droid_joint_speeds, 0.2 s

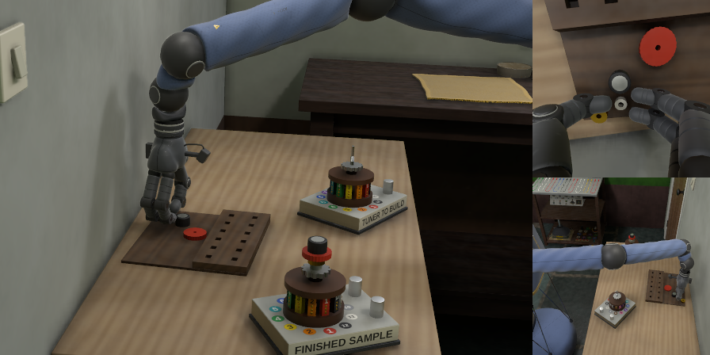R joints 101 6 -125 49 -70 30 61, 1023 -94 20, 0 0 -100, 29 96 0, 25, tips 0 -24 159, 15 23 160, -15 23 160. Torso joints 566. Base. Camera 789 1602 718, 2 -94 -33, -100 -3 4

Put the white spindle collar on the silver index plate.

[-0.04, 0.00, 0.00, -0.02, 0.03, -0.03, 0.00, 0.84, 0.000, 0.000, 0.000, 0.000, 0.000, 0.000, 0.000, 0.000, 0.000, 0.000, 0.000, 0.000, 0.00]
